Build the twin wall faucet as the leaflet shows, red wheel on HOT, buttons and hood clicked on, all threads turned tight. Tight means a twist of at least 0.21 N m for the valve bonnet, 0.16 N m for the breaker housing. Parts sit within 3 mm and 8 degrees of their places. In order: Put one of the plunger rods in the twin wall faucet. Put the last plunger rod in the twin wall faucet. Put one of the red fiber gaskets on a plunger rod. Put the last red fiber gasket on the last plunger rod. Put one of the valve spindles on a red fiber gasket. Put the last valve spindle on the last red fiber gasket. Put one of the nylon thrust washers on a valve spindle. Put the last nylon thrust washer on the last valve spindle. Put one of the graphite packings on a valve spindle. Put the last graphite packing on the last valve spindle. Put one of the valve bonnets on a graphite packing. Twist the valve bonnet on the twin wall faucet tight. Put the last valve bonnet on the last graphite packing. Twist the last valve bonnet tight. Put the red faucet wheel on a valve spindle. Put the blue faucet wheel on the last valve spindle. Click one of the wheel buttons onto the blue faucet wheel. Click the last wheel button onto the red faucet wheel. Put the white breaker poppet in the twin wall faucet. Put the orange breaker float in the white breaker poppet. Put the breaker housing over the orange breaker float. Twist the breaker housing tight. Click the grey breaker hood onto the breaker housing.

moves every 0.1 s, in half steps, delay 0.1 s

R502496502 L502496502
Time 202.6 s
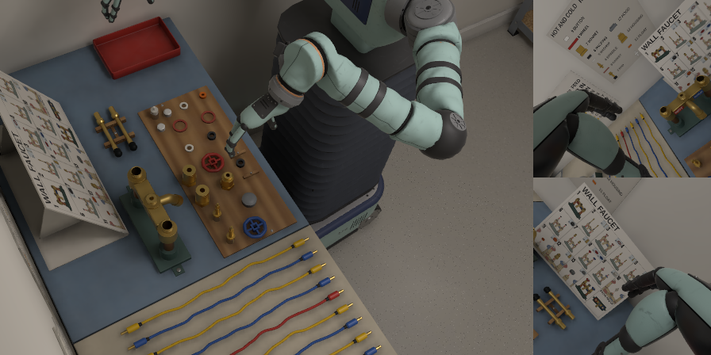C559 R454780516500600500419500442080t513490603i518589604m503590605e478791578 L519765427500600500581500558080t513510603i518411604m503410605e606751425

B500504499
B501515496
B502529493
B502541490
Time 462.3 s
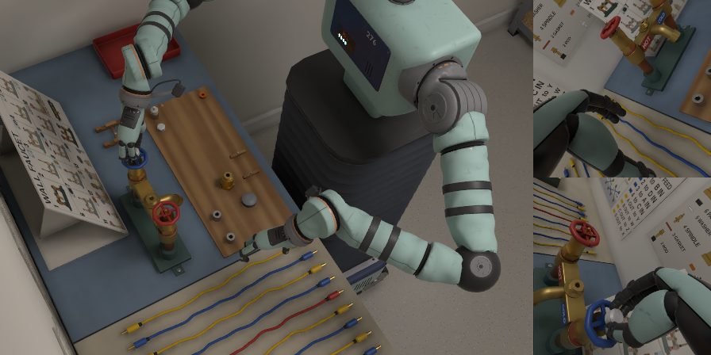C559 R461809443502600500467501406013t511525604i520550605m505551605e483780536 L532826396500600501598500518070t513502605i520419605m505419605e624781373

hold
R502498502
Rt502513496m500492496
Rt502514496i499494498m500491496
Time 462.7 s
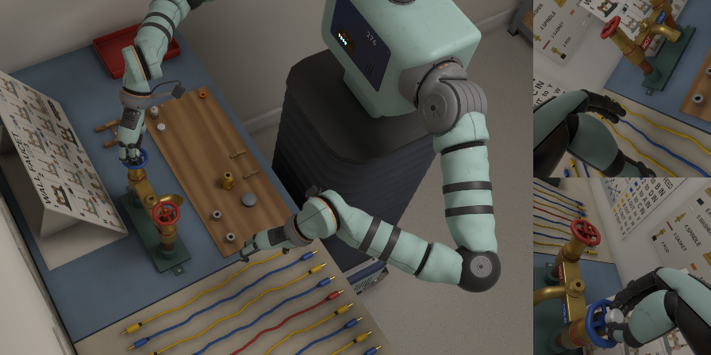C559 R461809443502600500467501406012t511526604i520550605m505551605e483780536 L532826396500600501598500518070t513502605i520419605m505419605e624781373

R502502502t502515495
R502506502
R502508502m499490496
R501508504
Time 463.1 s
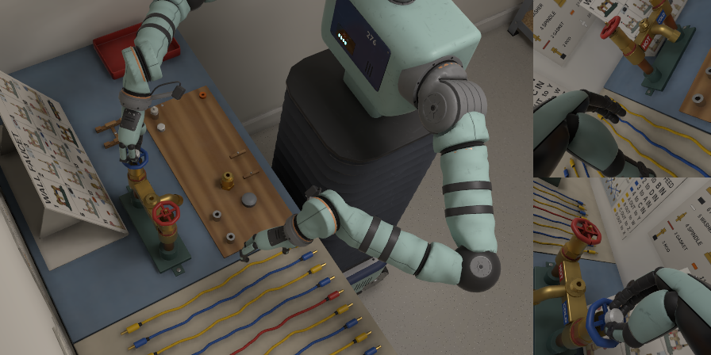C559 R461810443502600500467501406012t511526604i520550605m506551605e483781535 L532826396500600501598500518070t513502605i520419605m505419605e624781373

R503510505
R501512504
R501508504
R501504504
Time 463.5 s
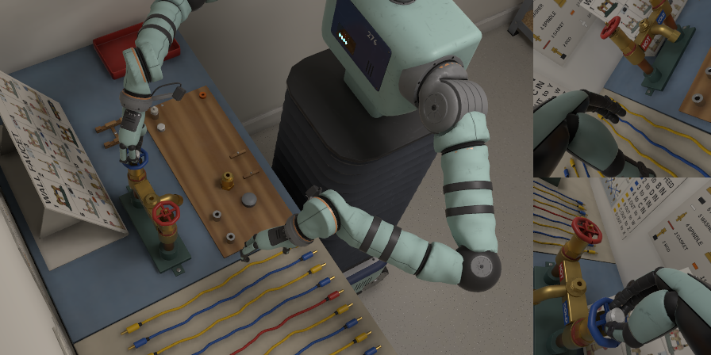C559 R461811443501600500467500406012t511526604i520550605m505551605e484781536 L532826396500600501598500518070t513502605i520419605m505419605e624781373

R501498504
R503494505
R503490505
R502488502
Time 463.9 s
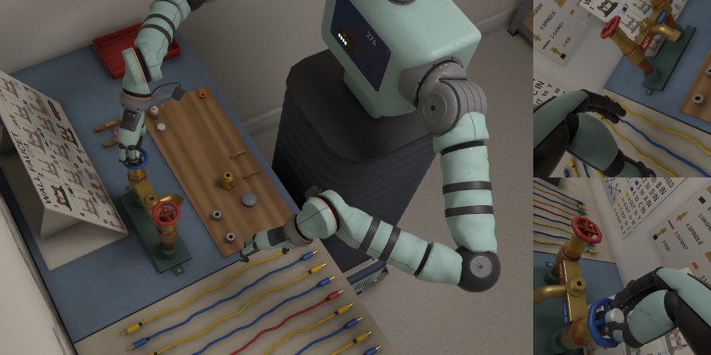C559 R461811443502600500467501406012t511526604i520550605m505551605e483781536 L532826396500600501598500518070t513502605i520419605m505419605e624781373

R502488502
hold
Rt503515495i499493497
hold
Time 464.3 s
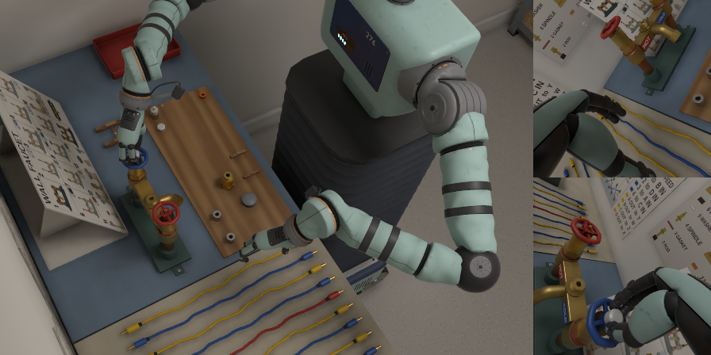C559 R461810443502600500467501406012t511526604i520550605m505551605e483781536 L531826396500600501598500518070t513502605i520419605m505419605e624781373

Rt502511497i499495498m500492497
Rt500504499i499498500m500497499
Rt499500500i500501500m500501500
Rt499499500i500501500m500501500
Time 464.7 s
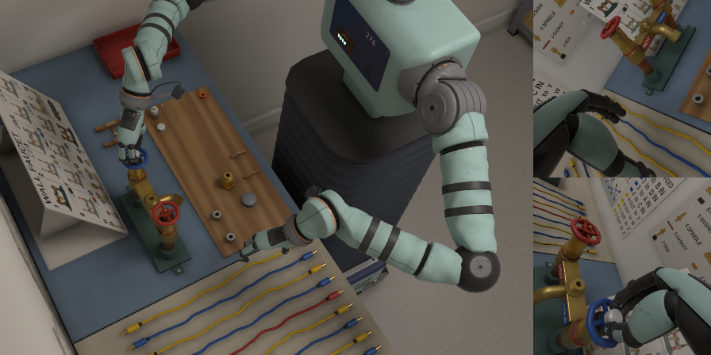C559 R461810443502600500467501406014t512525604i520551605m505552606e483781536 L532826396500600501598500518070t513502605i520419605m505419605e624781373

Rt500498500i500502500m500502500
Rt500498500i500502500
Rt500495500i500507500m500507499
Rt501496500m500506499
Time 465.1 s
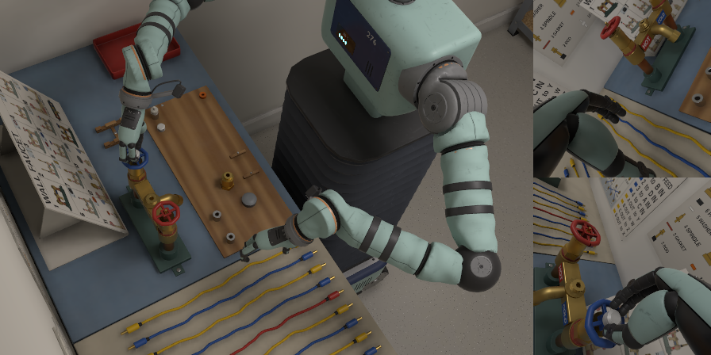C559 R461809443502600500467501406019t511523604i520553605m505555606e483780536 L532826396500600501598500518070t513502605i520419605m505419605e624781373

hold
Rm500501500
Rt501498500i500503500m500502500
R501486504
R503476509500502500500
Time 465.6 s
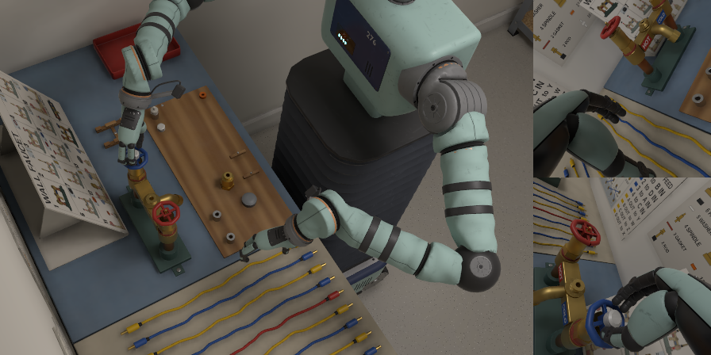C559 R461809443502600500467501406028t512519604i520560605m505560605e483780536 L532826396500600501598500518070t513502605i520419605m505419605e624781373

R507468532500506500500
R511472556500512500500t500499500
R512502575500518500500
R513538585500522500500
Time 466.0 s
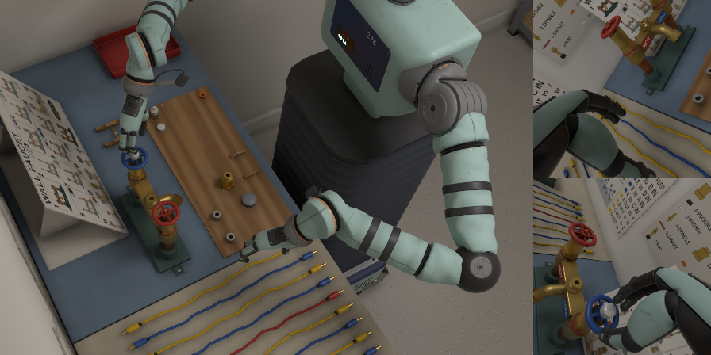C559 R462804449502600500463501407031t513518604i520562605m505562605e482778542 L532826396500600501598500518070t513502605i520419605m505419605e624781373

R515560583500522500500
R514568579500520500500e531544574
R512572575500518500500
R513572573502520500500
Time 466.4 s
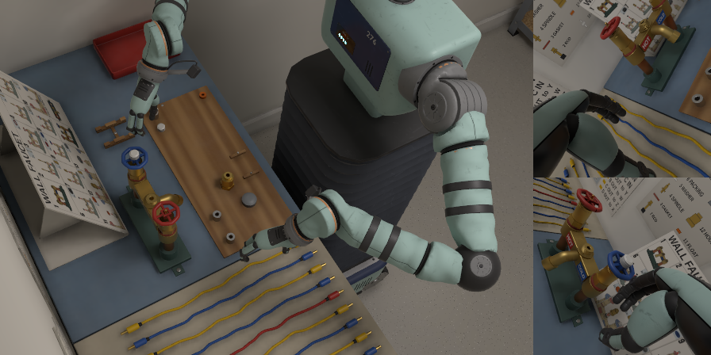C559 R465816467501600499448500415032t513517604i520562605m505562605e486785560 L532826396500600501598500518070t513502605i520419605m505419605e624781373

R515572573502520500500
R515572573500520500500
R511576569500520500500
R510580562502520500500
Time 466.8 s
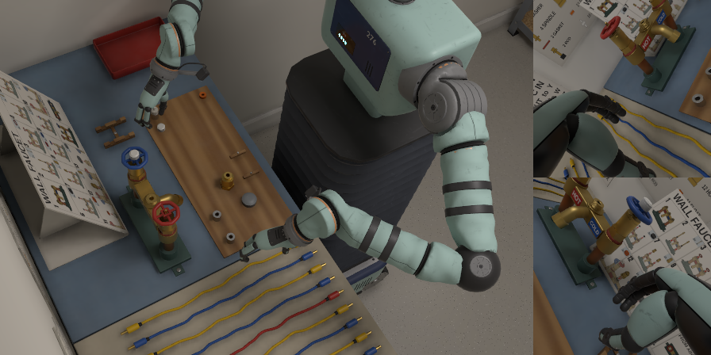C559 R467833483500600499436500424032t513517604i520562605m505562605e495793575 L532826396500600501598500518070t513502605i520419605m505419605e624781373

R510576550502518502500
R507566533500514502500
R505546521500510500500 L502498500
R504528511500506500500
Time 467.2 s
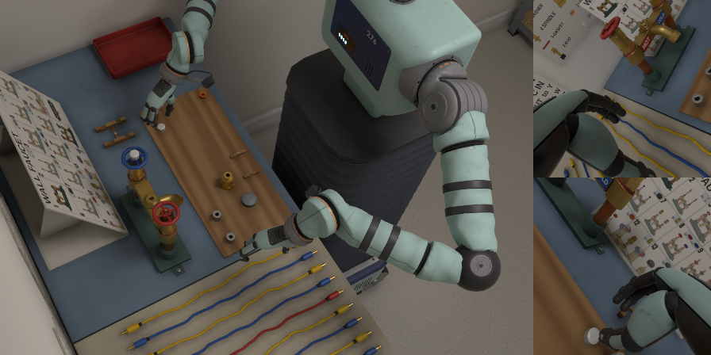C559 R469850494500600499426500433032t513517604i520562605m505562605e505800582 L532826396500600501598500518070t513502605i520419605m505419605e624781373

R503512505
hold
hold
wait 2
R500496500
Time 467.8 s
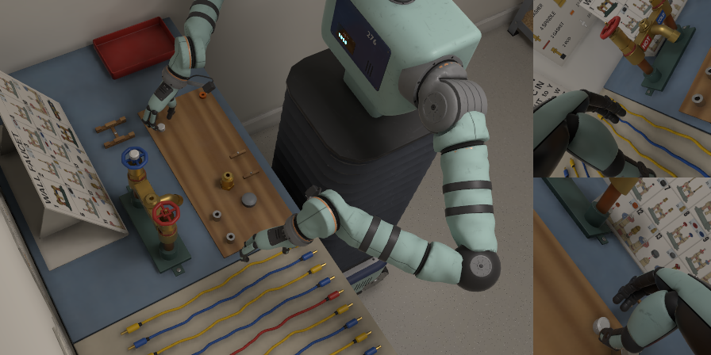C559 R469854496500600500424500435032t513517604i520562605m505562605e507802582 L532826396500600501598500518070t513502605i520419605m505419605e624781373

hold
hold
R502498500
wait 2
R501504504
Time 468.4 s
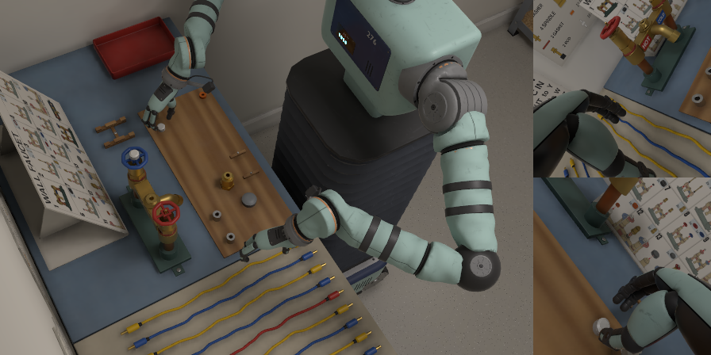C559 R469854495500600500424500435032t513517604i520562605m505562605e507802582 L532826396500600501598500518070t513502605i520419605m505419605e624781373

R499514506
R499524506502502500500
R499528506
R502522502500500500500
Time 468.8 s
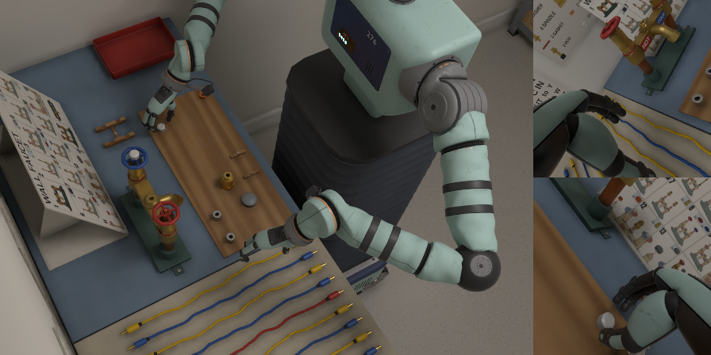C559 R469858496500600500424500435032t513517604i520562605m505562605e508803582 L532826396500600501598500518070t513502605i520419605m505419605e624781373

R502514502
R502506502
hold
hold
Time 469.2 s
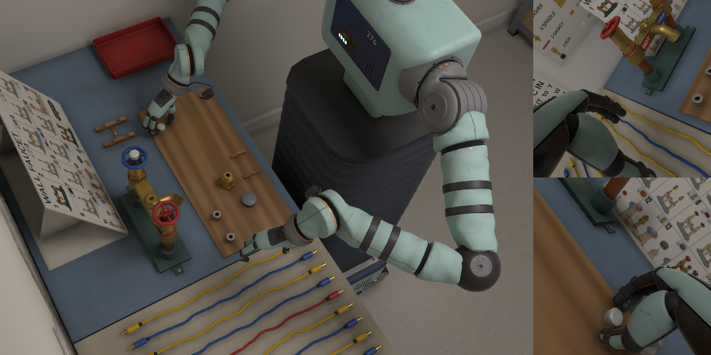C559 R469861497500600500424500435032t513517604i520562605m505562605e509804581 L532826396500600501598500518070t513502605i520419605m505419605e624781373

Rt500502500i500497500m500497500
Rt500504500i500495500m500495500
Rt500504500i500495500m500495500
Rt500504500i500495500m500495500
Rt500503500i500495500m500495500
Rt500503500i500495500m500495500
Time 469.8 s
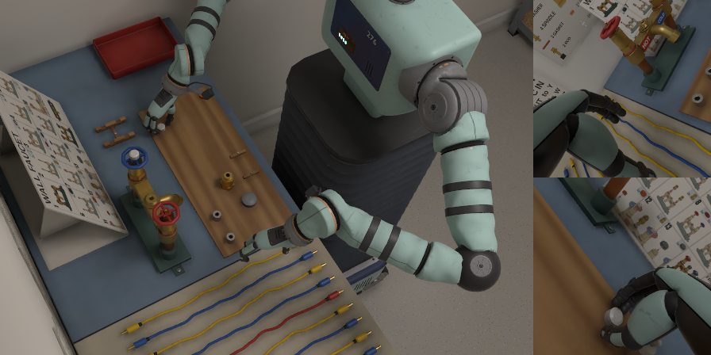C559 R469861497500600500424500435022t513521604i520556605m505556605e509804581 L532826396500600501598500518070t513502605i520419605m505419605e624781373

Rt500503500i500495500m500495500
Rt500504500i500495500m500495500
Rt500499500m500499500
Rt500505499i499498499m500498499
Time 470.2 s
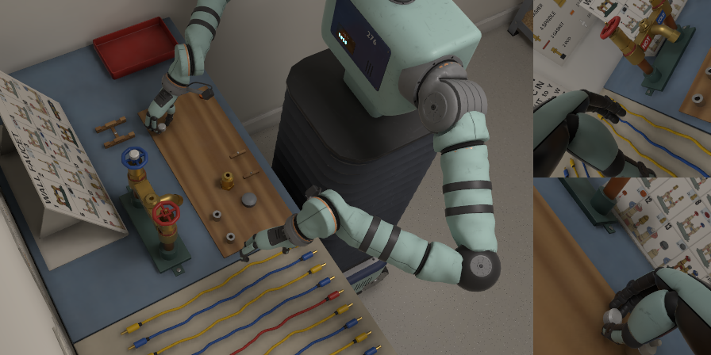C559 R469861497500600500424500435015t513523604i520551606m505551606e509804581 L532826396500600501598500518070t513502605i520419605m505419605e624781373

Rt501511497i499496498m500496497
Rt501516495i499495497m500494496
Rt501513496i499495498m500495497
R502488500i499494498m499494498
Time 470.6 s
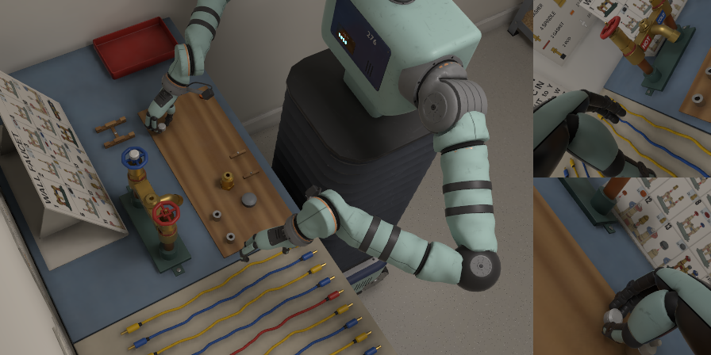C559 R469861497500600500424500435013t513524604i520550605m506550605e509804581 L532826396500600501598500518070t513502605i520419605m505419605e624781373

R502478498t501511497
R502464490500498500500
R505452479500496500500
R511444455500494500500
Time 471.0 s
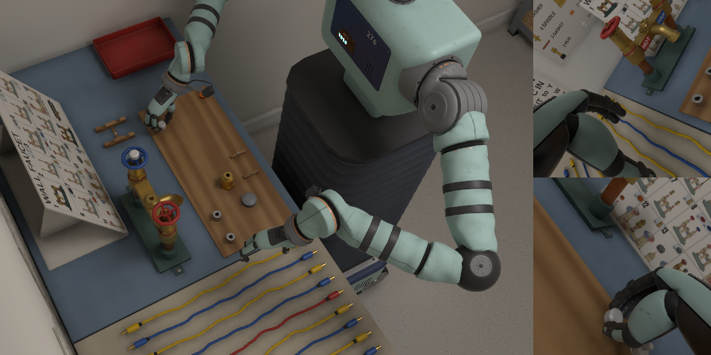C559 R469857495500600500424500435013t513525604i520550605m505550605e507803581 L532826396500600501598500518070t513502605i520419605m505419605e624781373

R517440432500492500500t501513496
R523442421500490500500m500493497
R523444417500490500500i498493498
R523444417500490500500
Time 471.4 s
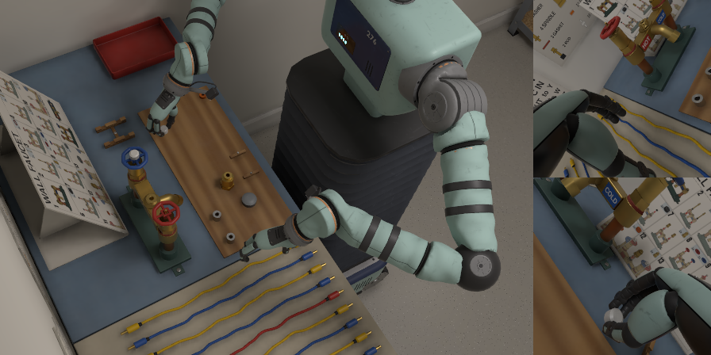C559 R472845482500600500428500430012t513525604i520550605m505550605e502803572 L532826396500600500598500518070t513502605i520419605m505419605e624781373

R523444417498492500500t501514496
R525444417498492500500
R525442417500490500500
R523444417500490500500
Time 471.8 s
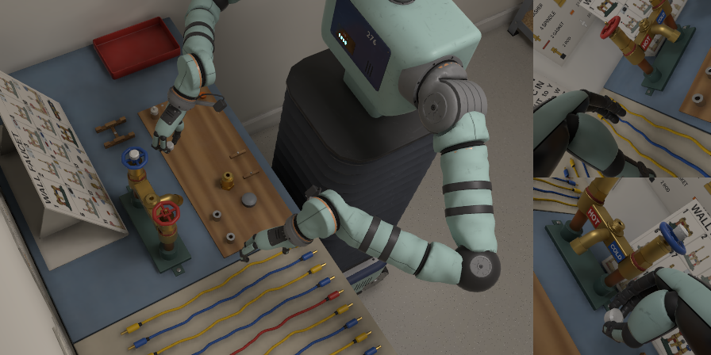C559 R477833463500600500433500426012t513525604i520550605m505550605e496803554 L532826396500600501598500518070t513502605i520419605m505419605e624781373

R524444415498490500500
R525444417498490500500
R525444417498492500500
R523442419498492502500
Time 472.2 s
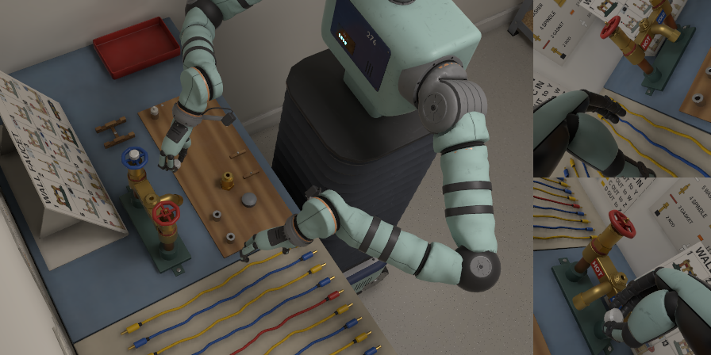C559 R483821444500600500439501421012t513525604i520550605m505550605e493798534 L532826396500600501598500518070t513502605i520419605m505419605e624781373

R523444419500490502500
R515448415500490500500
R501454417498490500500
R479470430498490502500
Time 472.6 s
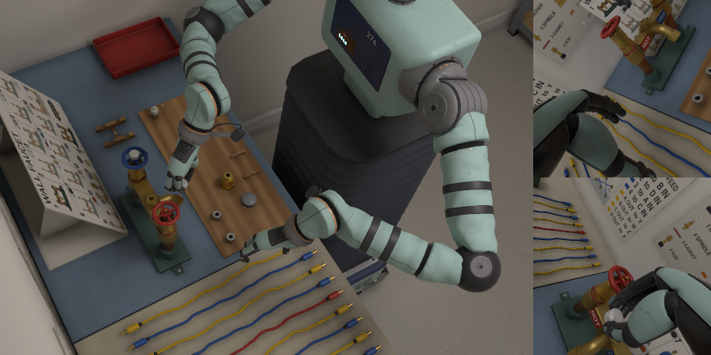C559 R487810424500600501445501417012t513525604i520550605m505550605e494788514 L532826396500600501598500518070t513502605i520419605m505419605e624781373

R462488445498492502500
R463496468496494499500
R474500488
R486500500498500502500
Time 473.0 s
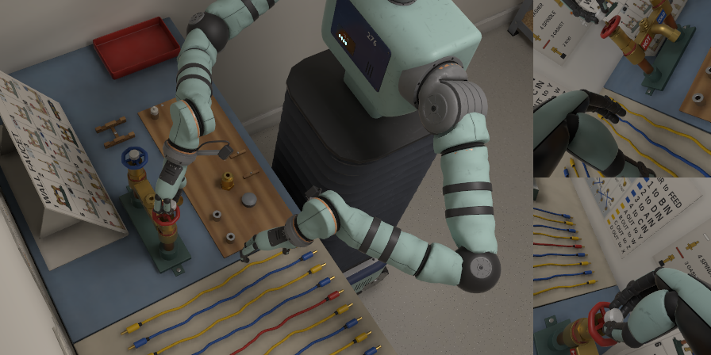C559 R481806411501600501450501413012t513525604i520550605m505550605e496780503 L532826396500600501598500518070t513502605i520419605m505419605e624781373

hold
R500498502
R500498502t500513496
hold
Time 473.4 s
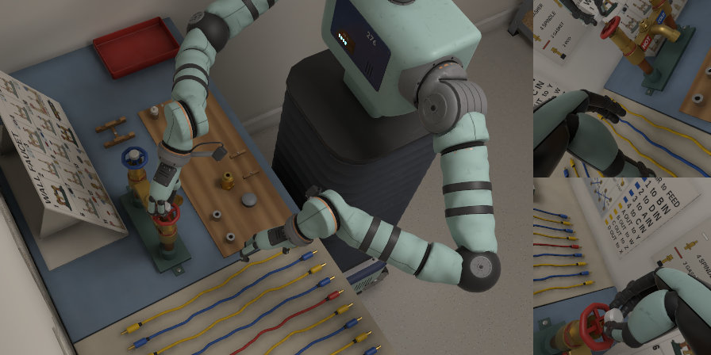C559 R480807410500600500450500413012t513525604i520550605m505550605e496779503 L532826396500600501598500518070t513502605i520419605m505419605e624781373

hold
hold
hold
R501496506
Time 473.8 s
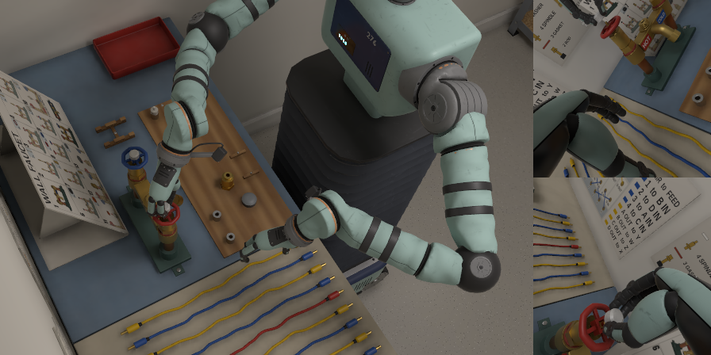C559 R479807410500600500450500413012t513525604i520550605m505550605e496779503 L532826396500600501598500518070t513502605i520419605m505419605e624781373

hold
R501498504
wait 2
R504500503500498498500
R506504503498498498500
